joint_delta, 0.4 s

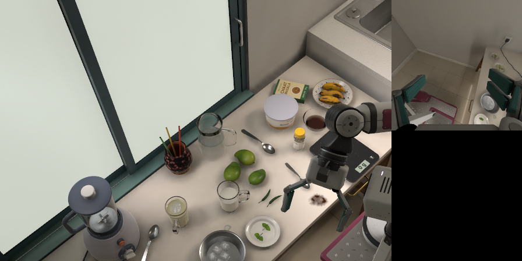R joints -59 -22 -2 105 39 71 121, 348 356 1382, -28 68 -67, 93 36 -1, 120. Torso joints 391. Camera 46 829 2485, 50 -33 -80, -65 -75 -10

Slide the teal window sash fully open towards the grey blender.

R509497488506498501495490
